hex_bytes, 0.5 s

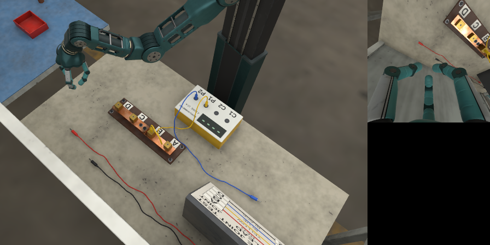R -379 927 644, -8 95 -29, 83 -10 -55, 25, tips 0 -25 152, 16 9 152, -16 9 152. Base. Camera 1228, 3 89 46, 100 -4 0

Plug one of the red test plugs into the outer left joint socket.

8047FD7FD800800800D5F800800800800800800800800800D117FB7F0
